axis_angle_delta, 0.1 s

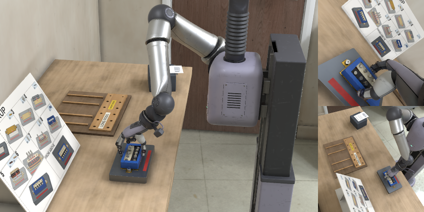R 356 139 898, -1 -1 -100, 100 -1 0, 51, tips 12 7 104, 20 70 105, 5 70 105, -9 36 47. Base. Camera 120 1548 1809, 9 -88 -46, -99 -11 1

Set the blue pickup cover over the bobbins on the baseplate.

position: 0.0 0.0 0.2; gripper: 5.2; thumb: 0.0 -0.2 0.0; index: 0.0 0.1 0.0; middle: 0.0 0.1 0.0; ring: 0.0 0.0 0.0
